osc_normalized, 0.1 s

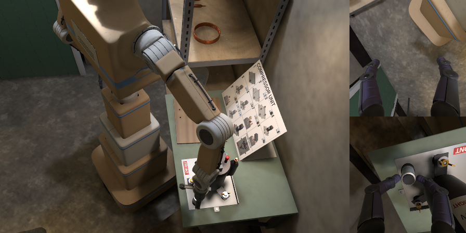R 0 -596 865, 1 1 -100, 69 72 2, 35, tips 0 -24 145, 0 27 147. L 39 356 727, 7 6 -100, -69 -72 -9, 126, tips 0 74 146, 0 -73 147. Base. Camera -378 -858 2181, 35 42 -84, 81 -59 4

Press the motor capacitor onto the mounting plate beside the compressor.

[0.000, -0.003, 0.034, 0.000, 0.000, 0.000, 0.19, 0.000, -0.008, 0.003, 0.000, 0.000, 0.000, 0.000, 0.000, 0.000, 0.000, 0.000, 0.000, -1.00, 0.000, 0.000, 0.000, 0.000, 0.000, 0.000, 0.000, 0.000, 0.000]
